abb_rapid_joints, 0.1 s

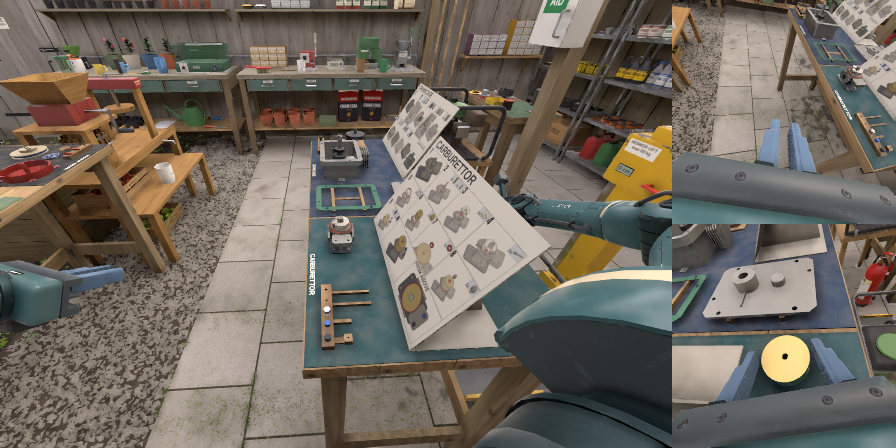R joints 57 79 -90 56 -24 13 -60, 501 -706 35, 77 -19 -60, -23 -97 1, 69. L joints 44 47 -38 115 -117 59 5, 531 127 192, 58 -58 -57, -71 -71 0, 12. Torso joints 435. Base. Camera 105 -42 513, 69 -39 -61, -49 -87 0
T_ROB_R: MoveAbsJ [57.0,79.4,-89.5,56.3,-24.3,13.0,-59.6], vmax, fine, tool0;
T_ROB_R: g_MoveTo 68.6;
T_ROB_L: MoveAbsJ [43.7,46.6,-38.3,114.9,-117.2,59.0,4.6], vmax, fine, tool0;
T_ROB_L: g_MoveTo 12.2;
Set_torso [434.5];
Set_base [0.0,0.0,0.0];

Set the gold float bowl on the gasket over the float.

T_ROB_R: MoveAbsJ [55.5,78.4,-88.2,54.9,-22.8,13.3,-61.4], vmax, fine, tool0;
Set_base [0.0,0.1,0.0];
